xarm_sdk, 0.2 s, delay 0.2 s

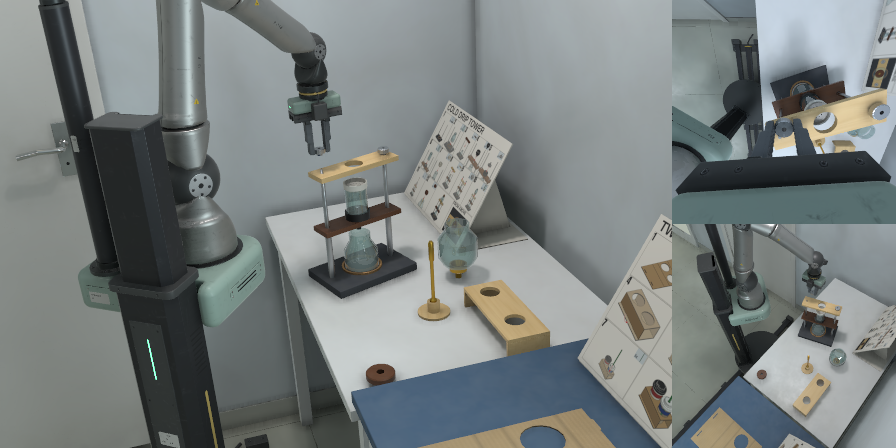R 368 -127 334, 0 0 -100, 68 -73 0, 26. Base. Camera -1237 -926 954, 82 40 -41, 40 -91 -9
arm.set_servo_cartesian([368.0, -126.8, 334.5, 179.8, -0.2, 42.9])
arm.set_gripper_position(201)
base.move(0.0, 0.0, 0.0)

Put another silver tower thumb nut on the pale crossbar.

arm.set_servo_cartesian([335.0, -142.1, 343.9, 179.9, 0.1, 53.7])
arm.set_gripper_position(91)
